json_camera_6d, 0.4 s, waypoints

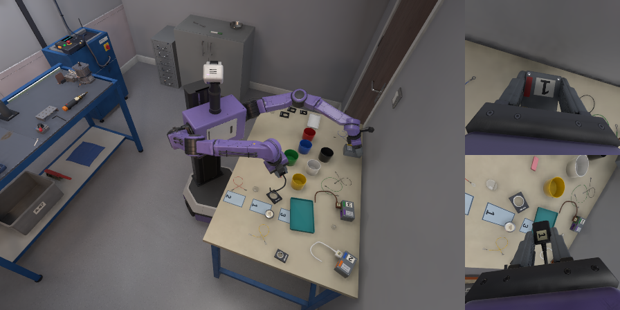R 228 81 1160, 38 49 78, 86 -50 -10, 31. L 765 -30 1498, 50 64 59, -22 75 -63, 60. Base. Camera 1229, 3 -64 -77
{"right": {"position": [0.228, 0.081, 1.160], "rotation": [-0.345, -0.712, 0.612, 0.857, -0.504, -0.104], "gripper": 0.031}, "left": {"position": [0.765, -0.030, 1.498], "rotation": [0.840, -0.182, -0.511, -0.221, 0.745, -0.629], "gripper": 0.060}, "base": [0.000, 0.000, 0.000]}

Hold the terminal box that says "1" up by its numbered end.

{"right": {"position": [0.228, 0.080, 1.160], "rotation": [-0.345, -0.711, 0.613, 0.857, -0.505, -0.104], "gripper": 0.021}, "left": {"position": [0.749, -0.054, 1.479], "rotation": [0.842, -0.180, -0.509, -0.219, 0.747, -0.628], "gripper": 0.050}, "base": [0.000, 0.000, 0.000]}
